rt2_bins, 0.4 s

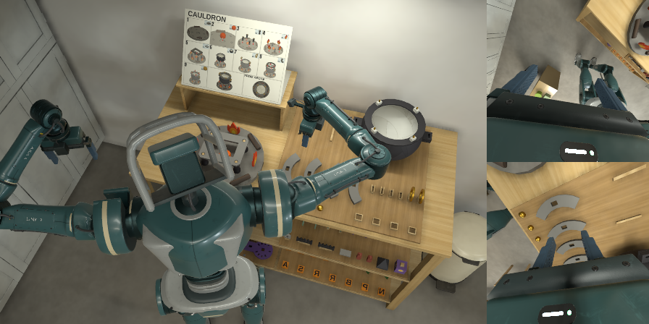R 428 -396 196, -5 4 -100, 86 -51 -6, 50. L 299 364 403, 0 0 -100, 0 -100 0, 110. Base. Camera -483 -111 1469, 55 -3 -84, -10 -99 -4

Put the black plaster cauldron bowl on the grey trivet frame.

0 121 54 141 130 131 119 140 128 128 128 128 128 128 0 128 128 128
